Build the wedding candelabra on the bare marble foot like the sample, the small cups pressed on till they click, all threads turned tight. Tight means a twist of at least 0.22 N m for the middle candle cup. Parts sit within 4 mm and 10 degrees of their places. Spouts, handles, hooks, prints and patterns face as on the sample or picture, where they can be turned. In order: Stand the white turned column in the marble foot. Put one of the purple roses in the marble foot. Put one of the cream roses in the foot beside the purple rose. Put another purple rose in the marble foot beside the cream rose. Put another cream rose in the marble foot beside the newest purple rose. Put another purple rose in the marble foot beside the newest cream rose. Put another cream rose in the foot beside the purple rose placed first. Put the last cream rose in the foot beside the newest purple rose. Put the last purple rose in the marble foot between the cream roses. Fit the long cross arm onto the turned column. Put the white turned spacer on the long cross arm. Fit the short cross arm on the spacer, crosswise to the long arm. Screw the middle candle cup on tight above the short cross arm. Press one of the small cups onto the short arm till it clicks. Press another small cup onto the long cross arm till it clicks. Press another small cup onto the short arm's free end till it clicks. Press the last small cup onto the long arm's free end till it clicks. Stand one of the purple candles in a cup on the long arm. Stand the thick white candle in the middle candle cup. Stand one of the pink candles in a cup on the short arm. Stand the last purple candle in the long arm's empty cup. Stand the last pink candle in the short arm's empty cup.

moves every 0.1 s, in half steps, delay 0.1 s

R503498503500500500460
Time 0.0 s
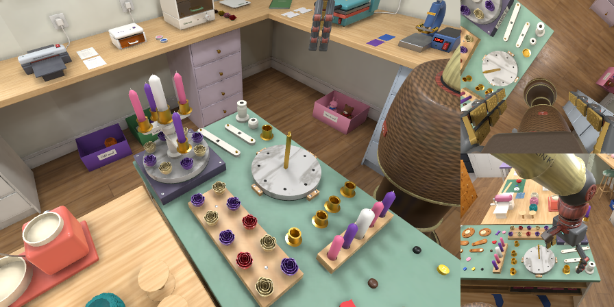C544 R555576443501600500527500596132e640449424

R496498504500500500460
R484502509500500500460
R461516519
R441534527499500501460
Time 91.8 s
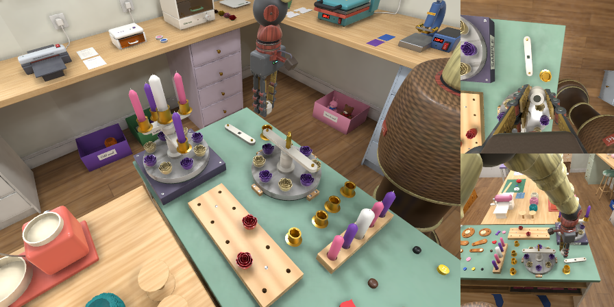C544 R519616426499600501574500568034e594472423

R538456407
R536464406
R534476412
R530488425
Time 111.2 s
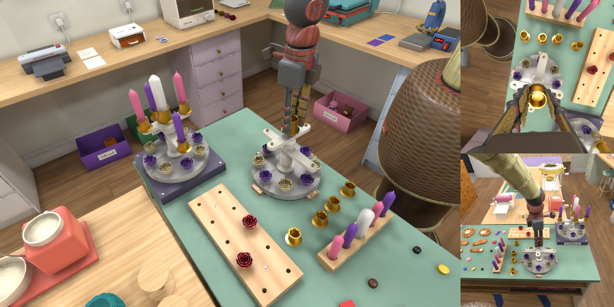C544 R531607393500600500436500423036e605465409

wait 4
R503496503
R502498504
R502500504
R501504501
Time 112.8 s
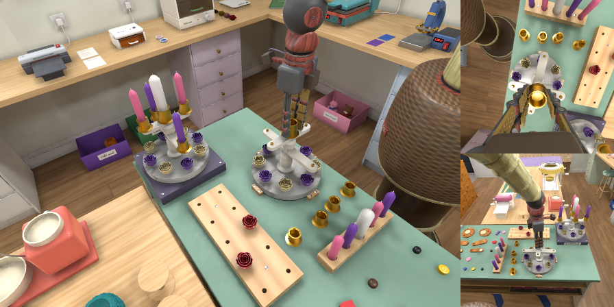C544 R531610393500600500436500423036e603466408

R501496501
hold
hold
hold
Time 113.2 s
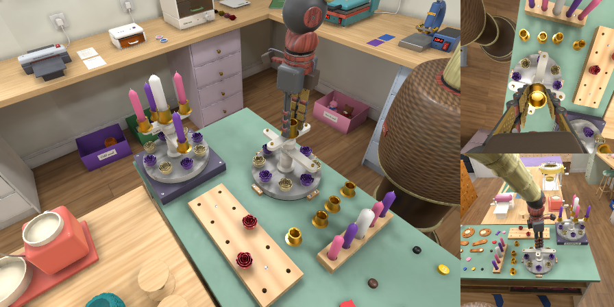C544 R531610393500600500436500423036e603466408

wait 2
R503496503500520500500
R503496503500544500500
R503496503500570500500
R503496503500594500500
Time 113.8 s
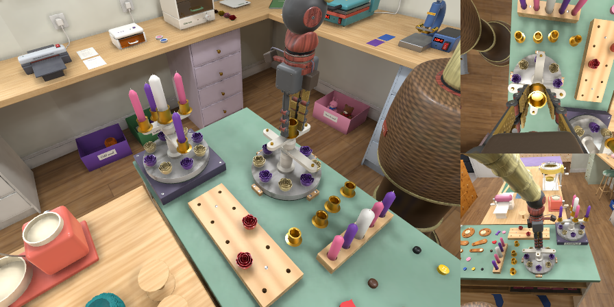C544 R531610393500600500425500434036e604466408

R503496503500604500500
R503496503500606500500
R504496504500608500500
R506496503499608501500
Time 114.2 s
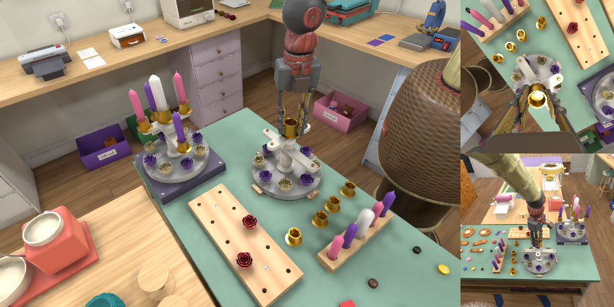C544 R531610393500600500400500502036e604466408

R506496503499606501500
R506498503500606500500
R506498503500608500500
R506498503500608500500
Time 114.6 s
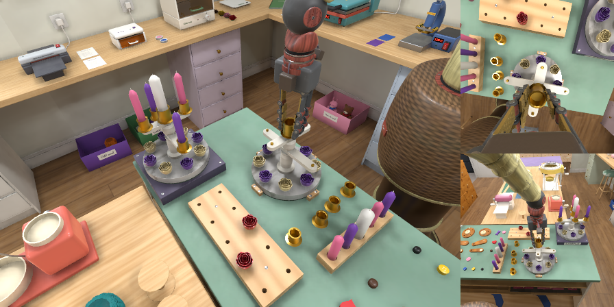C544 R530610393500600500433500574036e604466408

R506498503499606499500
R507498501499606499500
R507498501499608499500
R507498501497608500500
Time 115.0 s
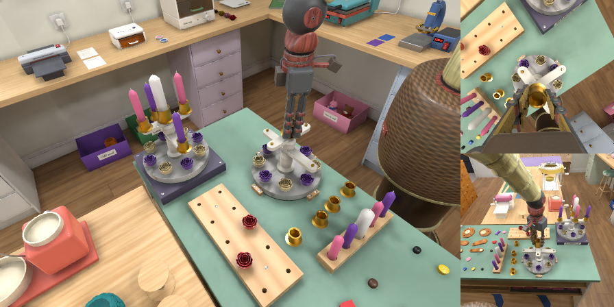C544 R530610393500600501507499600036e604466408

R506498500497606500500
R506498500497606500500
R506498500497608500500
R506498500497608500500
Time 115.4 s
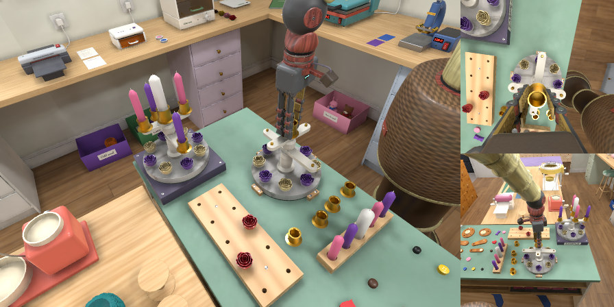C544 R530611393500600501577500564036e604466408

R506498500497606500500
R506498500499606501500
R504498498499608501500
R504498498499608501500
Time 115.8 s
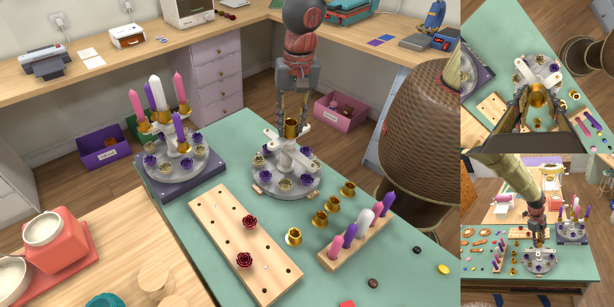C544 R531611393500600501599500489036e604467408

R503498500499606501500
R503498500499602501500
R503498500499582501500
R503498500500556500500
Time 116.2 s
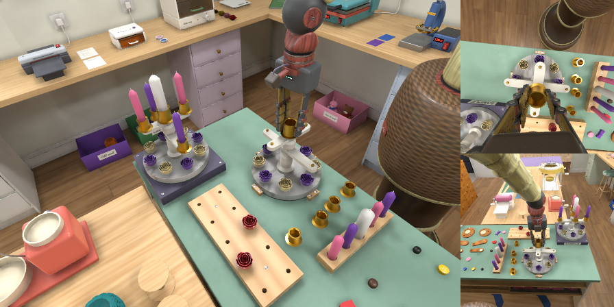C544 R531611393500600500562500421036e604467408

R503498500500528500500
R503498500500510500500
hold
hold
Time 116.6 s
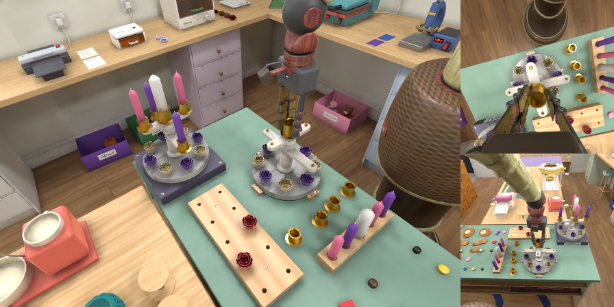C544 R531611393500600500539500408036e603467408

R501496501500500500500
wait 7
R503496503500500500510
R503498500500494500500
R503498500499484501500
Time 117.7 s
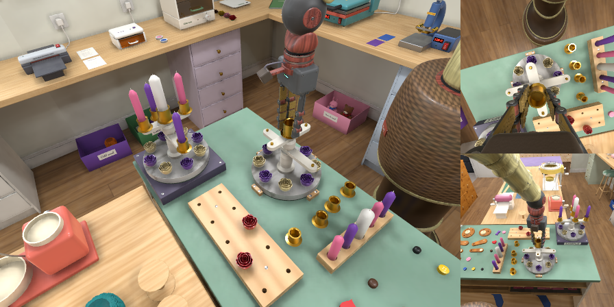C544 R531611393501600500539500408036e603467408

R503498500499466501500
R503498500500448500500
R503498500500422500500
R503496503500402500500
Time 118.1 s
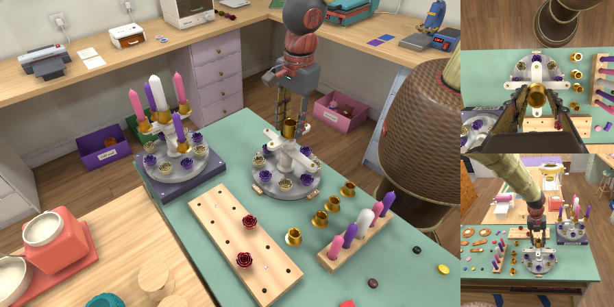C544 R531611393500600500565500424046e603467408

R504496504500392500500
R503496503500390500500
R504498501500388500500
R503498500500388500500
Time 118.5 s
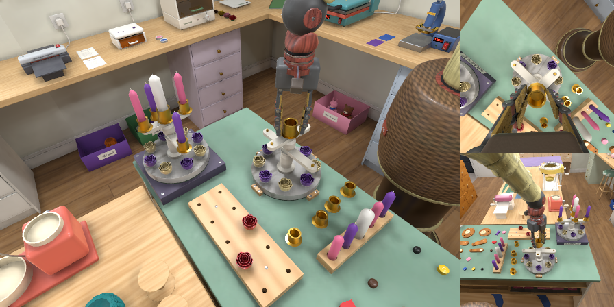C544 R531611393500600500600500495046e604467408

R501496501500390500500
R501496501501390501500
R503496503501390501500
R504496501500388500500
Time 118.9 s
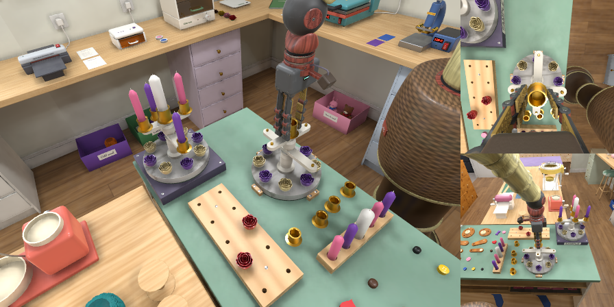C544 R531611393500600500570500571046e604467408

R501496501500388500500
R501496501500390500500
R503496503500390500500
R503496503500390500500
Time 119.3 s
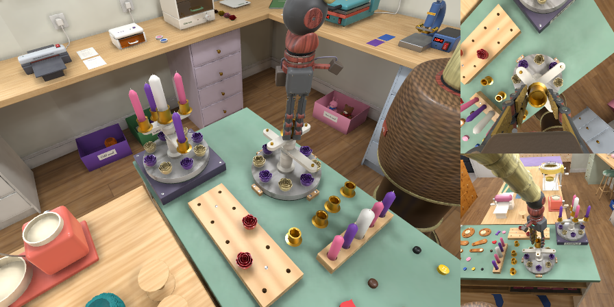C544 R531611393500600500495500600046e604467408

R501498501500388500500
R501498501501388501500
R503496500501390501500
R504496501500390500500
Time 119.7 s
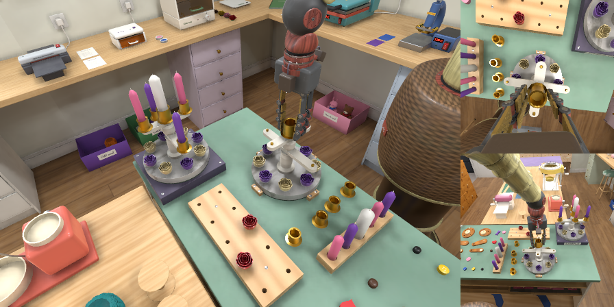C544 R531611393500600500422500563046e604467408

R503496503500390500500
R501496501500390500500
R501496501500388500500
R503496500500388500500
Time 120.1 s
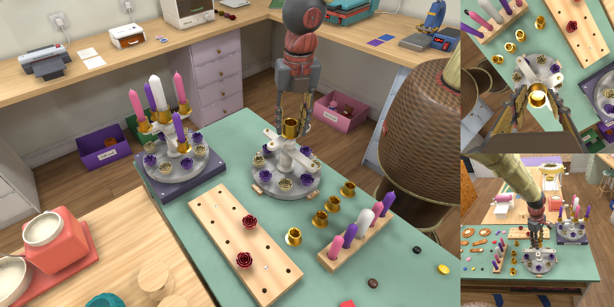C544 R531611393500600500401500485046e604467409

R504496501501390501500
R503496503501390501500
R503498503500388500500
R501498501500394500500
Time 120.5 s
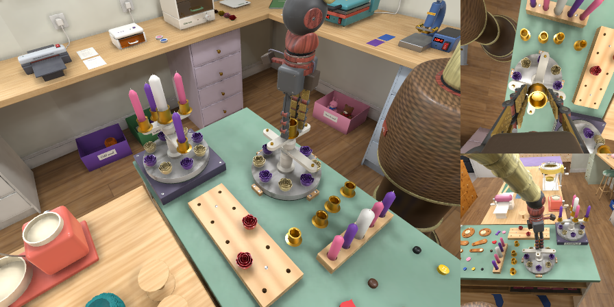C544 R531611393500600500445501416046e604467408

R501496501500416500500
R503496500500444500500
R504496501500472500500
hold
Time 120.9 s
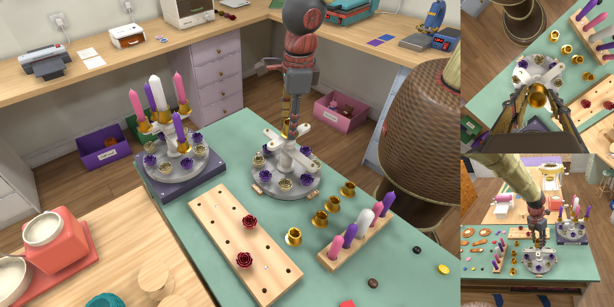C544 R531611393500600500498500400046e604467408

hold
R501496501
R501496501499500501480
R501496501499506501500
R504496501500514500500
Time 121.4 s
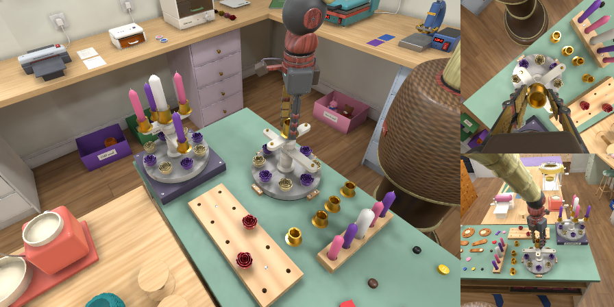C544 R531611393500600500499500400046e604467408

R504496501500530500500
R501498501500550500500
R501498501500578500500
R501496501500600500500
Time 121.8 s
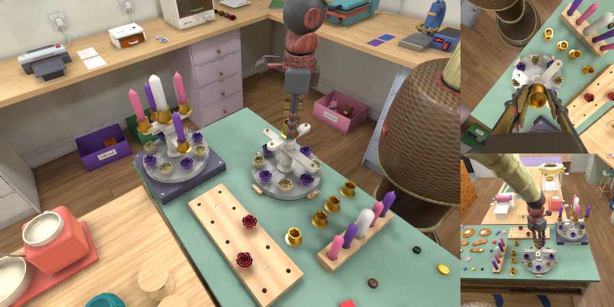C544 R531611393500600500476500403037e604467408

R503496503499608501500
R503496503499610501500
R503496503499612499500
R503496503499612499500
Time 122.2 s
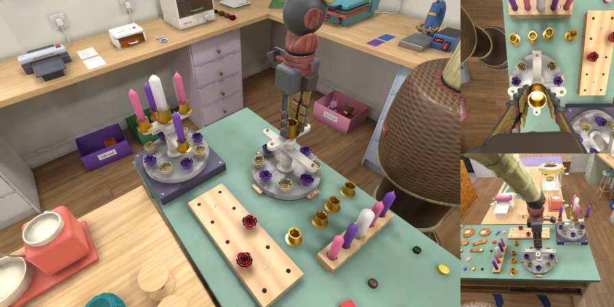C544 R531611393500600500415500448036e604467408

R504498504500610500500
R504498504500610500500
R506498503500612500500
R506498503500612500500
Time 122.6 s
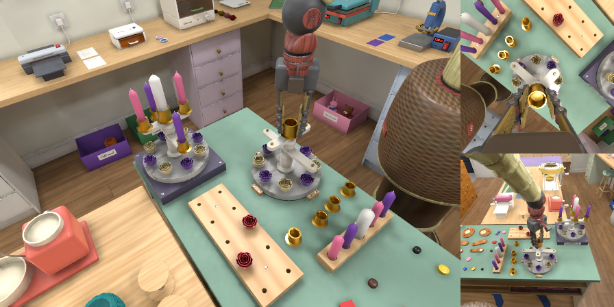C544 R530611393500600500404500528036e604467409

R506498503500610500500
R506498503500610500500
R506498503500610500500
R507498501499610501500
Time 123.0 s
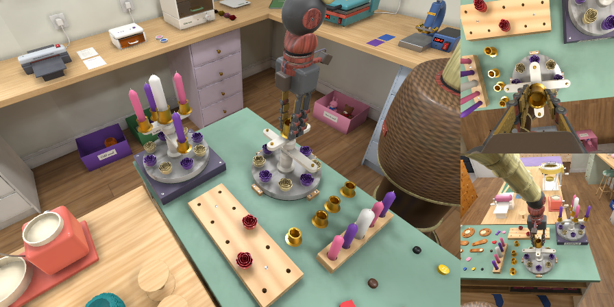C544 R530611393500600500457500590036e604467408

R507498501499612501500
R507498501499612499500
R506498500499610499500
R506498500499610499500
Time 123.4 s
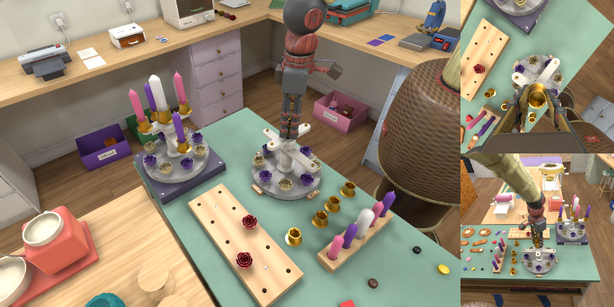C544 R530611393499600501538500592036e604467408

R506498500497610500500
R506498500497610500500
R506498500497612500500
R504498498499612501500
